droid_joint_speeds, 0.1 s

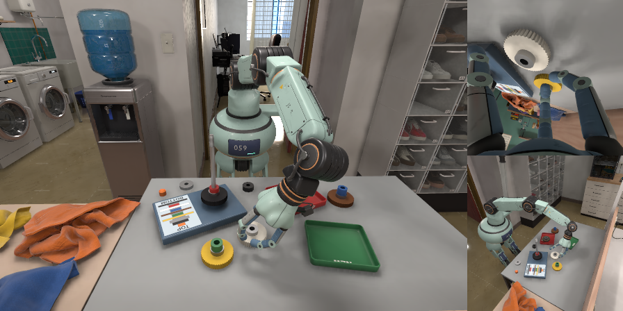R joints -9 63 46 -30 76 33, 626 -16 46, -11 -48 -87, 97 -22 0, 71, tips 0 -98 139, 13 8 146, -14 8 147. Torso joints 262. Base. Camera 1043 -61 480, -89 1 -46, 1 100 0

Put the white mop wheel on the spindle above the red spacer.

[0.00, 0.07, 0.09, -0.02, -0.13, 0.09, 0.50, 0.000, 0.000, 0.000, 0.000, 0.000, 0.000, 0.000, 0.000, 0.000, 0.000, 0.000, 0.000, 0.00]
